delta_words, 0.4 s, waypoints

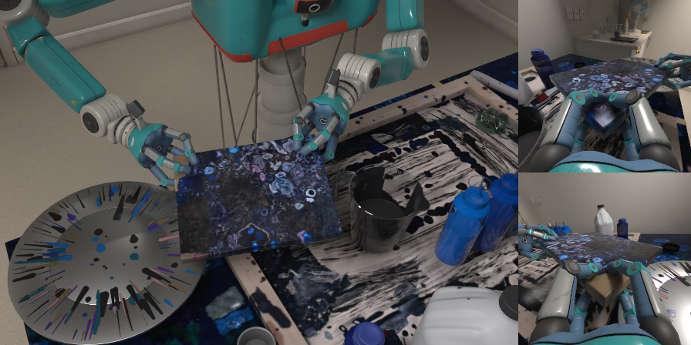R -122 645 622, 80 6 -59, -40 79 -46, 20, tips 0 -14 121, 14 0 122, 0 20 122, -19 0 121. L 74 628 650, -55 18 -82, -65 -71 28, 20, tips 0 10 121, 10 0 122, 0 -24 122, -23 0 121. Camera 799, 0 73 69, 100 0 0

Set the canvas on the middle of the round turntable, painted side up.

R left 15 down 12 near 5 tipaway 1 cw 1 tipright 1 close 15t500521485i471501478m502466475r531501478 L left 14 down 9 near 5 tipaway 0 close 15t501479484i471499476m502535477r528498483
